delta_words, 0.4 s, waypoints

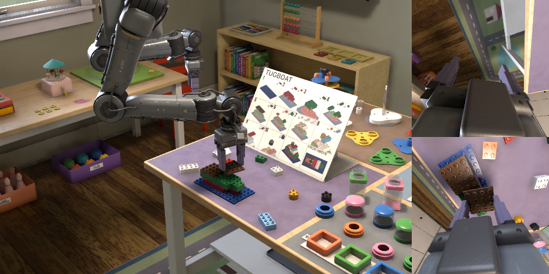R 52 863 1581, 0 100 0, 89 0 46, 57. L -79 813 2152, 0 100 0, 17 0 -99, 94. Base. Camera 952, -2 44 90, 100 3 0

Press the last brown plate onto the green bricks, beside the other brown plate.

R left 15 down 15 near 18 ccw 14 close 10 L right 0 B500500500
